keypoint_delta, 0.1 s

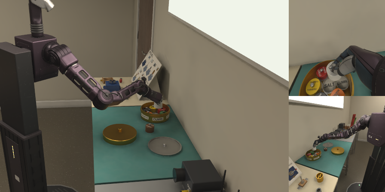R 122 751 1688, 21 74 64, 95 1 -32, 3, tips 13 27 105, 14 48 106, 6 37 57, -8 35 51, -17 34 46. Base. Camera 883, 2 40 92, 100 -5 0

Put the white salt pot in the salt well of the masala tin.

R494507521495499500487499505t501506499i501494498m500500501r500500500l500500500 B500500500
